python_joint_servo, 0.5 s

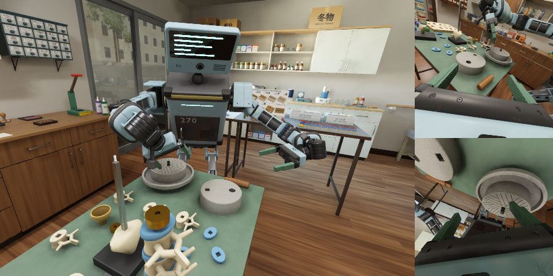R joints 118 13 -79 52 -61 108 34, 552 -64 136, -57 33 -76, 7 -90 -44, 110. L joints 54 57 -13 92 -45 72 -72, 519 307 134, 20 -96 -18, -98 -21 6, 110. Torso joints 305. Base. Camera 1183 54 449, -94 1 -33, -1 100 4
right.servo_j([2.064, 0.229, -1.371, 0.912, -1.061, 1.881, 0.598])
right.gripper.move(0.110)
left.servo_j([0.942, 1.000, -0.232, 1.600, -0.788, 1.263, -1.260])
left.gripper.move(0.110)
torso.move(0.305)
base.move(0.000, 0.000, 0.000)

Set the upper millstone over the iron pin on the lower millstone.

right.servo_j([2.095, 0.179, -1.376, 0.925, -1.203, 1.801, 0.291])
left.servo_j([1.293, 0.878, -0.480, 1.454, -1.031, 1.445, -1.225])
